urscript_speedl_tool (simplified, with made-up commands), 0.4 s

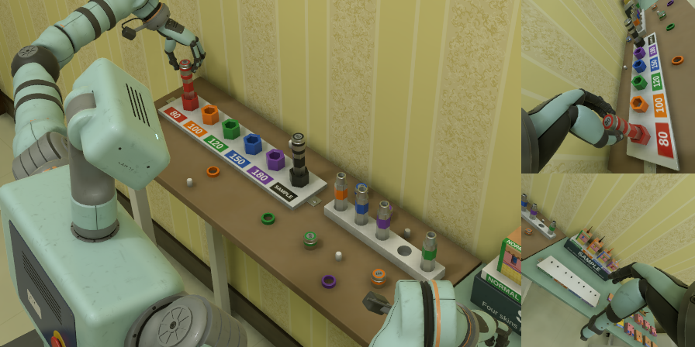R 207 908 634, 0 100 0, 82 0 57, 81, tips 13 -10 103, 18 89 104, 3 90 105. L -221 1113 1579, 0 100 0, -99 0 10, 25, tips 12 -20 104, 20 -58 106, 6 -57 105. Base. Camera 1237, -3 67 74, 100 5 0

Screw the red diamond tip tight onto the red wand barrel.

right: speedl(in_tool([0.000, -0.001, 0.000, 0.00, 0.00, 0.00]), a=5)
right: rq_move(0)
right: set_thumb([0.000, 0.000, 0.000])
right: set_index([0.000, 0.000, 0.000])
right: set_middle([0.000, 0.000, 0.000])
left: speedl(in_tool([0.002, 0.001, 0.001, -0.01, 0.01, -1.59]), a=5)
left: rq_move(159)
left: set_thumb([0.000, 0.006, 0.000])
left: set_index([0.000, -0.004, 0.000])
left: set_middle([0.000, -0.004, 0.000])
set_base([0.000, 0.000, 0.000])
